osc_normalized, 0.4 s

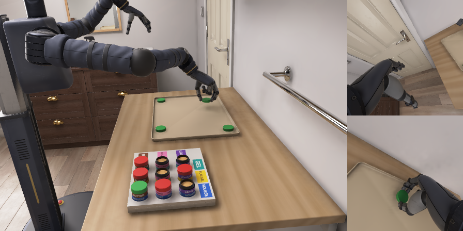R 681 -176 49, 0 0 -100, 87 -49 0, 33, tips 15 24 124, 24 72 125, 6 71 125, -10 40 61, -21 40 55. L 496 269 320, 0 0 -100, -100 0 0, 96, tips 15 12 123, 21 -106 124, 4 -106 125, -13 -107 122, -28 -104 102. Base. Camera 183 -1261 467, 28 88 -38, 95 -32 -6

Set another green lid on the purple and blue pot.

[-0.204, -0.360, 0.219, -0.003, 0.007, -0.123, 0.62, -0.002, -0.050, 0.014, 0.005, 0.025, 0.002, 0.000, 0.026, 0.007, 0.001, 0.006, -0.016, -0.003, 0.009, -0.017, 0.000, 0.000, 0.000, 0.000, 0.000, 0.000, -1.00, 0.000, 0.000, 0.000, 0.000, 0.000, 0.000, 0.000, 0.000, 0.000, 0.000, 0.000, 0.000, 0.000, 0.000, 0.000, 0.000, 0.000, 0.000]
